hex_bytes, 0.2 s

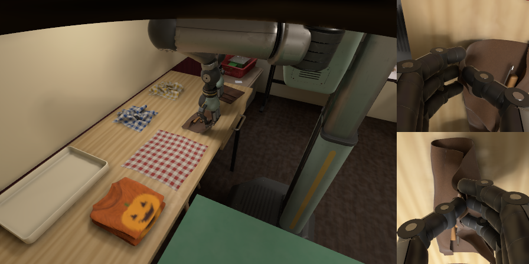R 75 588 967, -4 100 3, 89 5 -45, 0, tips 0 -5 143, 23 4 145, 0 11 148, -23 4 145. L 47 606 795, -1 100 0, -89 -1 46, 1, tips 0 8 142, 23 -6 144, 0 -10 146, -23 -5 144. Base. Camera 1446, 0 64 77, 100 -1 0

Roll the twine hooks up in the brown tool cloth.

81789E80484E8027FFFFF8008008008008008008008008008008008008027FB8027BD7FC800FFF800800800800800800800800800800800800800800800
